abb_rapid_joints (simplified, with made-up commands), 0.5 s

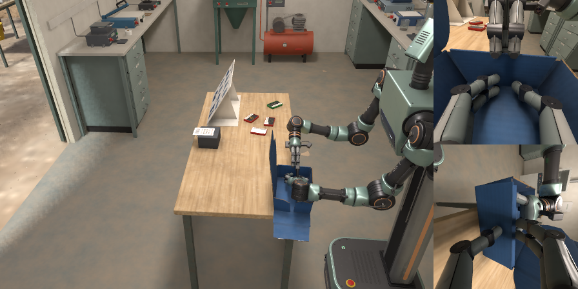R joints 11 4 91 66 -96 -79, 478 -59 870, 0 88 -48, 1 48 88, 21, tips 0 -15 143, 12 24 147, -12 23 147. L joints 10 -7 84 58 -91 4, 474 -24 833, 0 -91 -42, -100 0 0, 19, tips 0 19 145, 12 -18 146, -12 -18 147. Torso joints 702. Base. Camera 635 1362 1955, 13 -82 -56, -99 -13 -4
T_ROB_R: MoveAbsJ [11.3,4.5,91.5,66.4,-95.9,-78.6], v10, fine, tool0;
T_ROB_R: g_MoveTo 21.1;
T_ROB_R: Set_thumb [0.0,-14.9,143.2];
T_ROB_R: Set_index [11.5,23.9,146.6];
T_ROB_R: Set_middle [-11.5,22.6,146.8];
T_ROB_L: MoveAbsJ [10.0,-7.4,83.6,57.6,-90.6,3.7], v10, fine, tool0;
T_ROB_L: g_MoveTo 19.4;
T_ROB_L: Set_thumb [0.0,18.7,145.1];
T_ROB_L: Set_index [11.5,-17.8,146.1];
T_ROB_L: Set_middle [-11.5,-17.8,146.9];
Set_torso [701.6];
Set_base [0.0,0.0,0.0];

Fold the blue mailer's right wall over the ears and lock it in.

T_ROB_R: MoveAbsJ [11.0,7.2,83.1,81.1,-92.0,-86.2], v150, fine, tool0;
T_ROB_R: g_MoveTo 19.0;
T_ROB_R: Set_thumb [0.0,-15.2,143.8];
T_ROB_R: Set_index [11.5,20.0,145.5];
T_ROB_R: Set_middle [-11.5,18.1,145.4];
T_ROB_L: MoveAbsJ [10.0,-7.7,83.5,57.3,-90.7,3.7], v10, fine, tool0;
T_ROB_L: g_MoveTo 19.7;
T_ROB_L: Set_thumb [0.0,18.8,144.8];
T_ROB_L: Set_index [11.5,-18.1,146.8];
T_ROB_L: Set_middle [-11.5,-17.5,146.9];
Set_base [-0.1,0.0,0.0];
